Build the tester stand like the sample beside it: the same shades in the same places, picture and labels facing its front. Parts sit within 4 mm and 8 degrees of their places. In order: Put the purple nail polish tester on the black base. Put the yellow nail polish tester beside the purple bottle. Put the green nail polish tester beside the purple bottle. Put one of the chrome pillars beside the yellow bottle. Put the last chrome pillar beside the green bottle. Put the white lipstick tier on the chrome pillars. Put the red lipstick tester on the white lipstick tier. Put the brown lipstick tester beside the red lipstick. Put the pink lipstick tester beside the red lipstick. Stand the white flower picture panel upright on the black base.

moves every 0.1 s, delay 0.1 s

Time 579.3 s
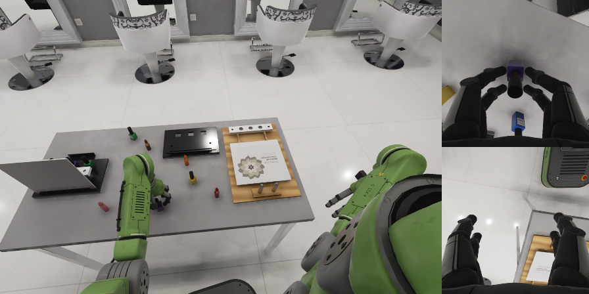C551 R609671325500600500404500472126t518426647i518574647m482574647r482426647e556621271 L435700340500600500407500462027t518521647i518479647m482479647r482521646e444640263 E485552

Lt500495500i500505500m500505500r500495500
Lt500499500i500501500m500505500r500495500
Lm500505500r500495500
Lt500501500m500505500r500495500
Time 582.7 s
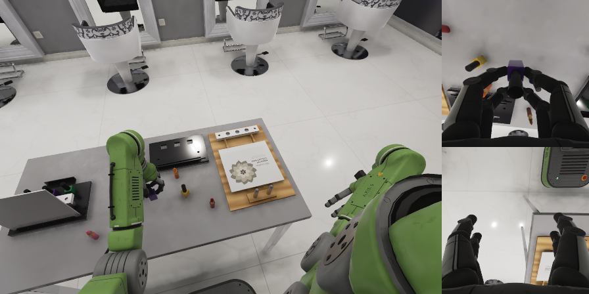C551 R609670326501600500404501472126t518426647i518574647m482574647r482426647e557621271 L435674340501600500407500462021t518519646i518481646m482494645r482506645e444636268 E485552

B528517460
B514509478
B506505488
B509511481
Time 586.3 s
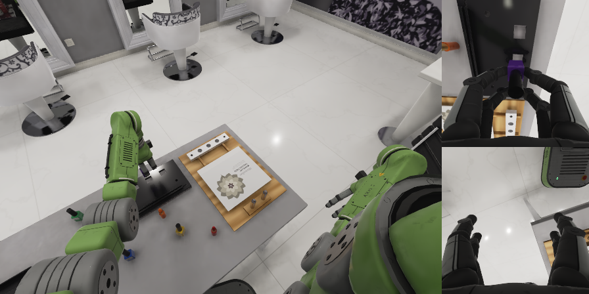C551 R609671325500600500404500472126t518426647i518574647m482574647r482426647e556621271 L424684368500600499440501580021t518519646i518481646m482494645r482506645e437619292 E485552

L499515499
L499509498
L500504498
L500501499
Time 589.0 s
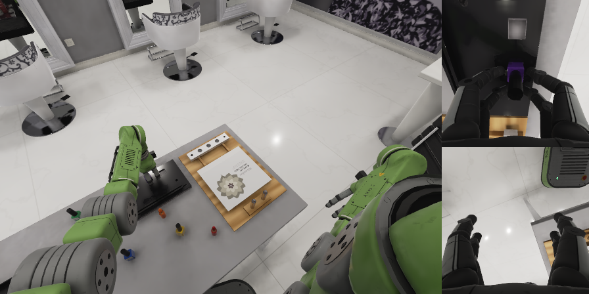C551 R610670325500600500404500472126t518426647i518574647m482574647r482426647e556621271 L423697368500600500440500580043t518530646i518471647m482478647r482522647e436617294 E485552

Lt500499500
Li500501500
L499498499
L500492499m500499500r500501500
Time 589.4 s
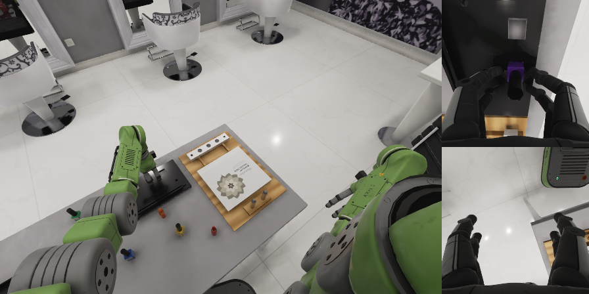C551 R609670325500600500404500472126t518426647i518574647m482574647r482426647e556621271 L423697368500600500440500580043t518529646i518471647m482472647r482528647e436617294 E485552

L500483499
L500472498
L501462497
L505454490499497500500
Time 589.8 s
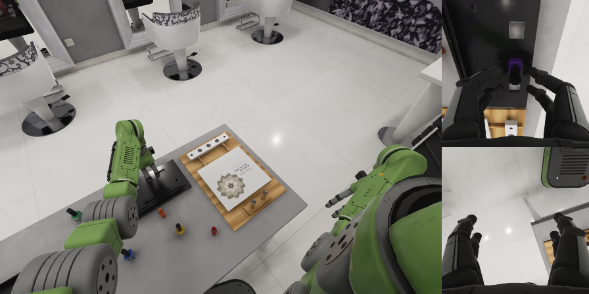C551 R610670325500600500404500472126t518426647i518574647m482574647r482426647e556621271 L423686368500600500440500580042t518529646i518471647m482471647r482529647e437619292 E485552

L512451482499493500500
L521466469500489500500
L529484459500485500500
L533499453499483499500
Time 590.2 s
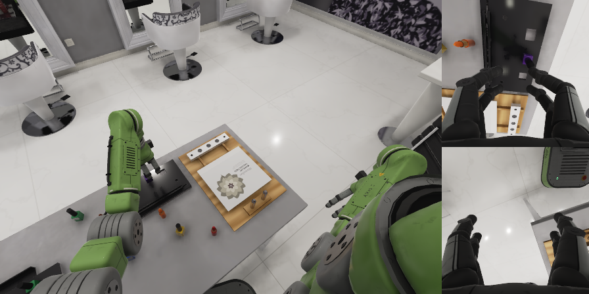C551 R610671325500600500404500472126t518426647i518574647m482574647r482426647e556621271 L432672356500600501429499570042t518529646i518471647m482471647r482529647e441627281 E485552

L533506452498482499500
L533510452498482500500
L533510453499482500500
L533510454499483499500
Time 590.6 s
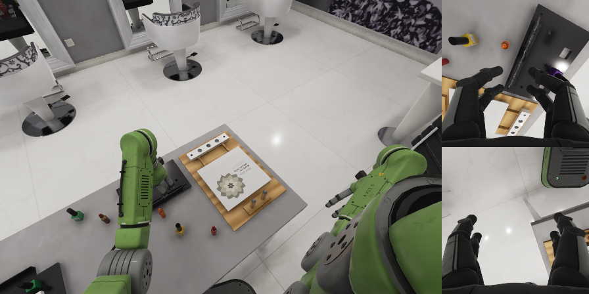C551 R609671325500600500404500472126t518426647i518574647m482574647r482426647e556621271 L446675337499600501413499549042t518529646i518471647m482471647r482529647e447637263 E485552

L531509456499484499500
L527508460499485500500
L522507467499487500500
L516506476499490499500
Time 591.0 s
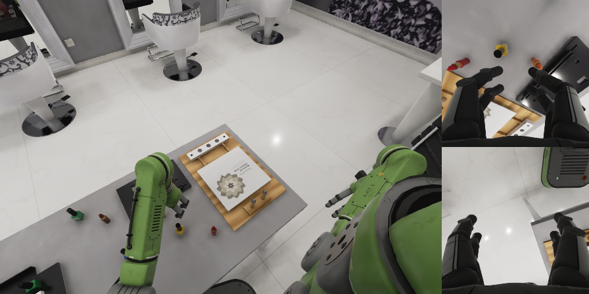C551 R609671326500600500404500472126t518426647i518574647m482574647r482426647e556621271 L458678321499600501404499529042t518529646i518471647m482471647r482529647e450641249 E485552

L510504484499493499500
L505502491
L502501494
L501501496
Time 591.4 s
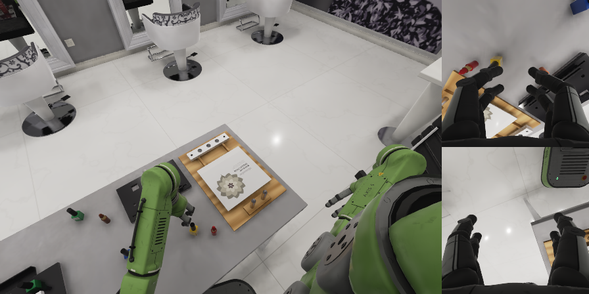C551 R609671326500600500404500472126t518426647i518574647m482574647r482426647e556621271 L461679317500600500403500523042t518529646i518471647m482471647r482529647e450642245 E485552

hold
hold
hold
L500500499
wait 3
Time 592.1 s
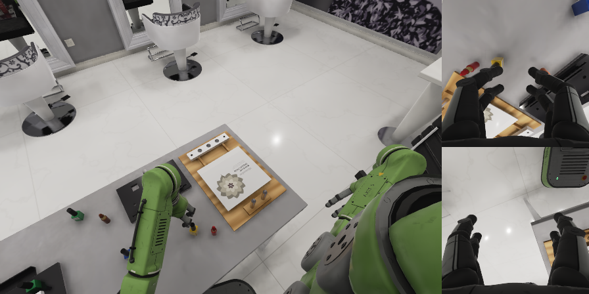C551 R609671326500600500404500472126t518426647i518574647m482574647r482426647e556621271 L461679316500600500403500523042t518529646i518471647m482471647r482529647e450642245 E485552

L500489498
L502480499
L511485499500502500500
L521497499500504500500e504493504
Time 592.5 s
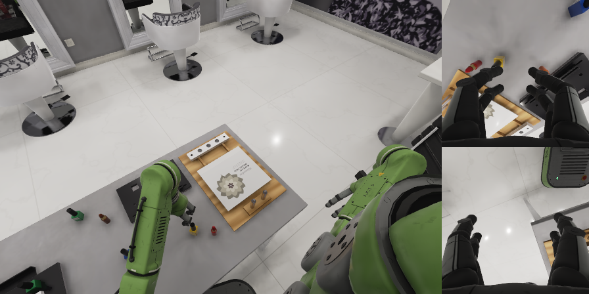C551 R609670326500600500404500472126t518426647i518574647m482574647r482426647e556621271 L463674316500600500403500524042t518529646i518471647m482471647r482529647e450640246 E485552

L526512500500504500500e505500502
L526524500500504500500e505505499
L518534499
L510537499
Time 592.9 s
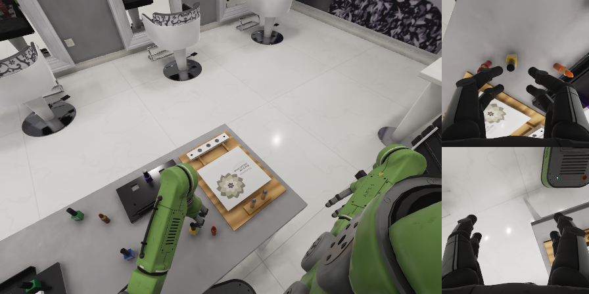C551 R609670326500600500404500472126t518426647i518574647m482574647r482426647e556621271 L473683317499600499404499530042t518529646i518471647m482471647r482529647e452641246 E485552

L503535499
L500531498501501499500
L499524498
L499517499
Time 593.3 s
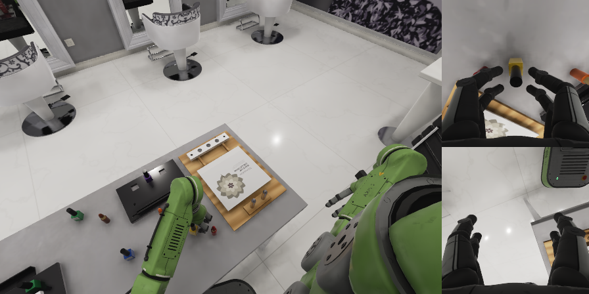C551 R609670325500600500404500472126t518426647i518574647m482574647r482426647e556621271 L475696316500600499405500530042t518529646i518471647m482471647r482529647e452643244 E485552

L499509499
hold
L499500499
hold
hold
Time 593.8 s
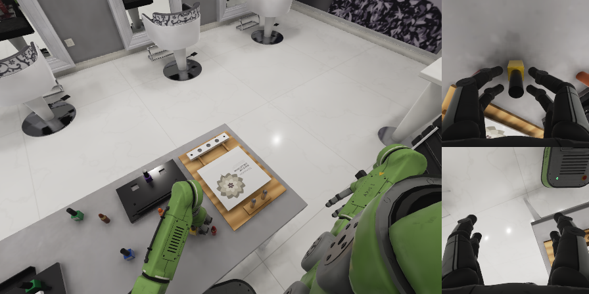C551 R609670326500600500404500472126t518426647i518574647m482574647r482426647e556621271 L474699317500600500405500530042t518529646i518471647m482471647r482529647e452644243 E485552

Lt500497500i500503500m500503500r500497500
Lt500495500i500505500m500505500r500495500
Li500505500m500505500r500495500
Lt500495500i500505500m500505500r500495500
Lt500495500i500505500m500505500r500495500
Lt500495500i500505500m500505500r500495500
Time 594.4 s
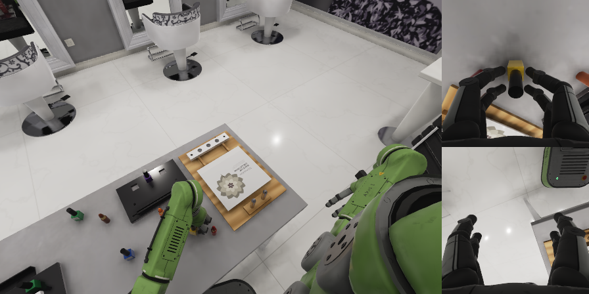C551 R609670326500600500404500472126t518426647i518574647m482574647r482426647e556621271 L474699317500600500405500530030t518523646i518477647m482477647r482523647e451644243 E485552

Lt500495500i500505500m500505500r500495500
Lt500495500i500505500m500505500r500495500
Lt500501500i500501500m500505500r500495500
Lt500501500m500505500r500495500
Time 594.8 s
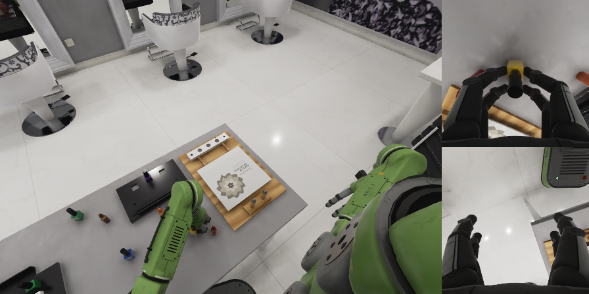C551 R609670326500600500404500472126t518426647i518574647m482574647r482426647e556621271 L474699317500600500405500530023t518519647i518480647m482482647r482518647e452644243 E485552

Lm500505500r500495500
Lm500505500r500495500
Lm500505500r500495500
Lm500505500r500495500
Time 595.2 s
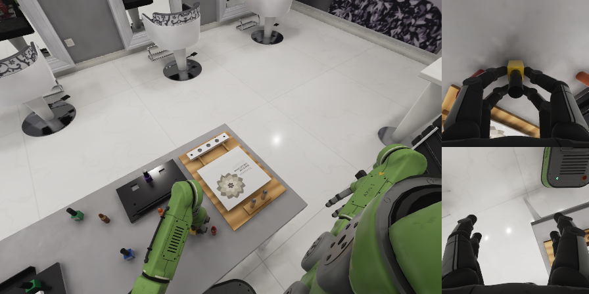C551 R609670326500600500404500472126t518426647i518574647m482574647r482426647e556621271 L474699317500600500405500530025t518520647i518480647m482488647r482512647e451644243 E485552

Lm500506500r500495500
Lm500506500r500494500
Lt500496499i500505498m500504498r500496498
Lt500492498i500511497m500507496r500492496
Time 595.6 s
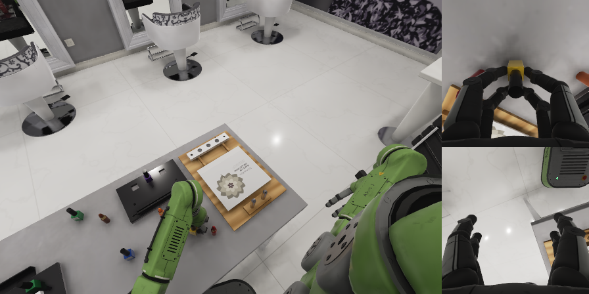C551 R609670326500600500404500472126t518426647i518574647m482574647r482426647e556621271 L474699317500600500405500530025t518520647i518480647m482493647r482507647e451644243 E485552

Lt500489496i500515495m500512493r500488493
Lm500511494
L500498499t500490496i500515495m500512494r500488494
L500492499
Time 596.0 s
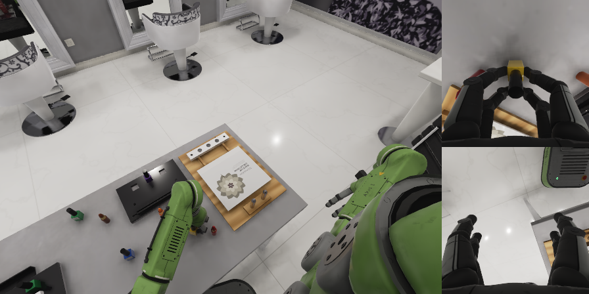C551 R609670326500600500404500472126t518426647i518574647m482574647r482426647e556621271 L474699317500600500405500530021t518518646i518481647m482494646r482506646e452644243 E485552

L499485499
L499475499
L498465500
L490457505500503500500
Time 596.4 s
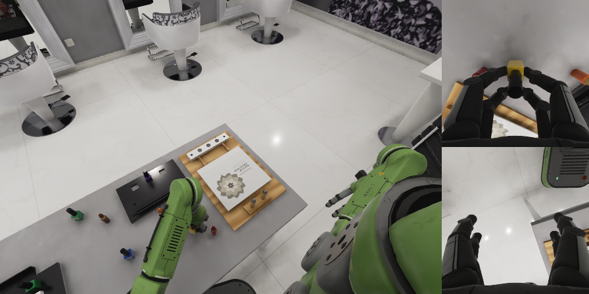C551 R609670326500600500404500472126t518426647i518574647m482574647r482426647e556621271 L474691317500600500405500530021t518518646i518481647m482494646r482506646e452642244 E485552

L480456512500506500500
L468467520499509500500
L459481526499511500500
L454491530500513500500
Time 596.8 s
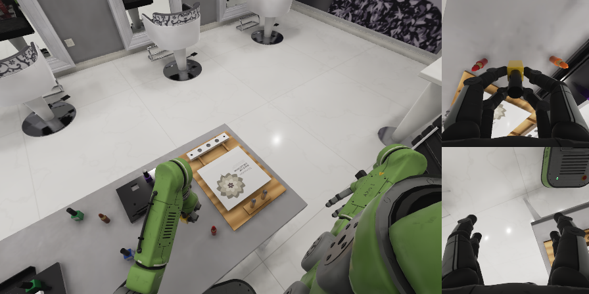C551 R609670326500600500404500472126t518426647i518574647m482574647r482426647e556621271 L464676323501600500408501540021t518518646i518481647m482494646r482506646e451637253 E485552

L452497530500513501500
L452499529500513501500
L453499529501513501500
L453499529501513501500
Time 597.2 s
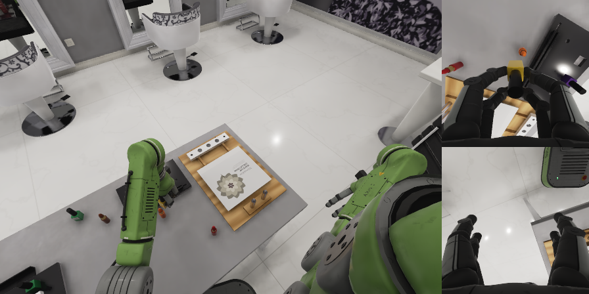C551 R609670325500600500404500472126t518426647i518574647m482574647r482426647e556621271 L444674336501600499418501557021t518518646i518481647m482494646r482506646e446633264 E485552

L453499530501513500500
L453500530501513500500
L454501529501513501500
L457507527501513501500
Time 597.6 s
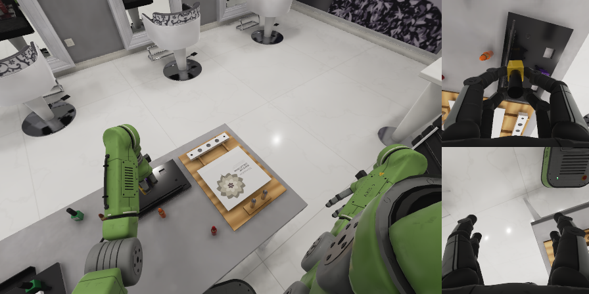C551 R609670325500600500404500472126t518426647i518574647m482574647r482426647e556621271 L424675349501600499430501571021t518518646i518481647m482494646r482506646e438626277 E485552

L462514524501511501500
L473522516501507500500
L485526509502504500500
L495522503
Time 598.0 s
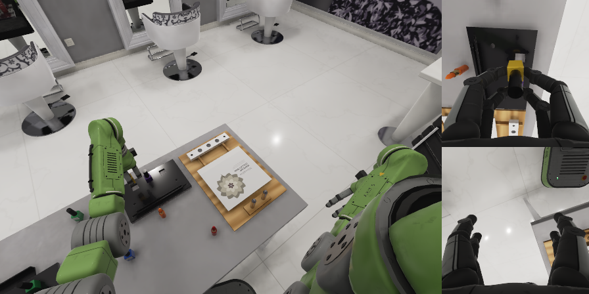C551 R610670325500600500404500472126t518426647i518574647m482574647r482426647e556621271 L411682357501600498440502580021t518518646i518481647m482494646r482506646e432622284 E485552

L500515500
L501509499
L500505499
L500502500
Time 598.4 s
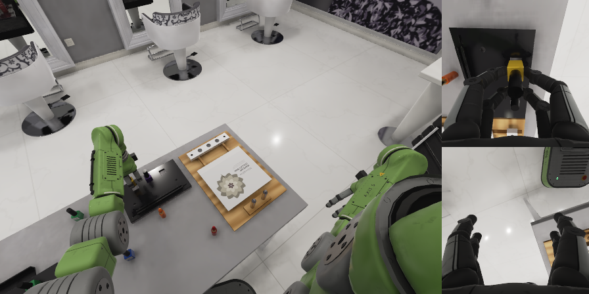C551 R610670325500600500404500472126t518426647i518574647m482574647r482426647e556621271 L410688358500600500441500581021t518518646i518481647m482494646r482506646e432623284 E485552

L500501499
L500500499
hold
hold
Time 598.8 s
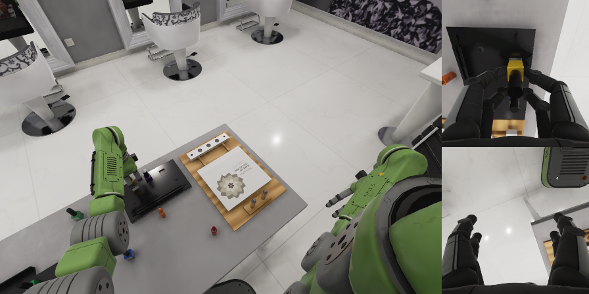C551 R610670325500600500404500472126t518426647i518574647m482574647r482426647e556621271 L410689358500600500441500581021t518518646i518481647m482494646r482506646e432623284 E485552

L500504499500501500500
L500509499499502499500
L500512498
L499512498
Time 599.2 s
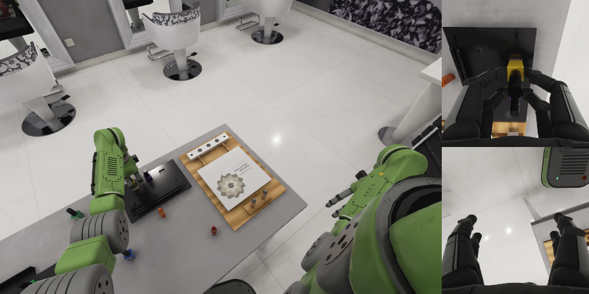C551 R609670325500600500404500472126t518426647i518574647m482574647r482426647e556621271 L410692358501600499442501582021t518518646i518481647m482494646r482506646e431623285 E485552

L499512498
L500509499
L500506499
hold
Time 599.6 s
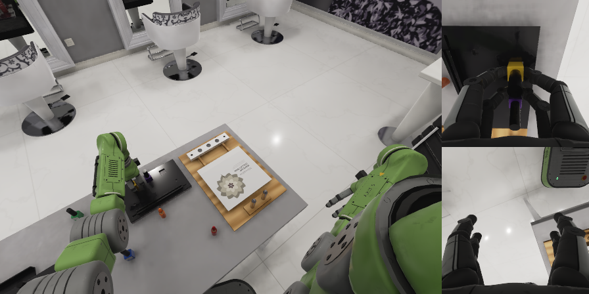C551 R610670325500600500404500472126t518426647i518574647m482574647r482426647e556621271 L410696358501600499442501582021t518518646i518481647m482494646r482506646e431623285 E485552

hold
hold
Lt500495499i500508498m500506498r500494498
Lt500499500i500501500m500501500r500499500
L500500498t500501500i500499500m500499500r500501500
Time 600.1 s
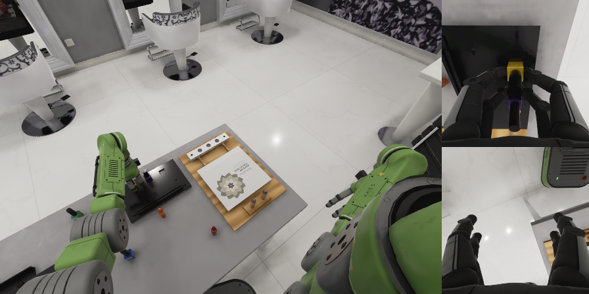C551 R609670325500600500404500472126t518426647i518574647m482574647r482426647e556621271 L410696358501600499442501582022t518519647i518481647m482494646r482506646e431623286 E485552

Lt500502500i500499500m500499500r500501500
Lt500502499i500498499m500498499r500502499
L499500499t500503500i500497500m500497500r500503500
Lt500508500i500492500m500487500r500513500
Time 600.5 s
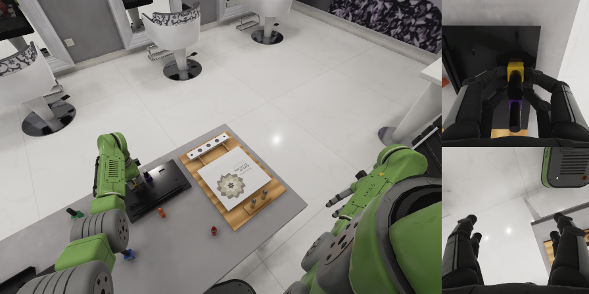C551 R610670325500600500404500472126t518426647i518574647m482574647r482426647e556621271 L410697358501600499442501582027t518521646i518478647m482492646r482508646e431623285 E485552

Lt500511500i500490500m500480501r500520501
Lt500507500i500493500
Lt500502500i500498500r500511500
Lt500498500m500495500r500505500
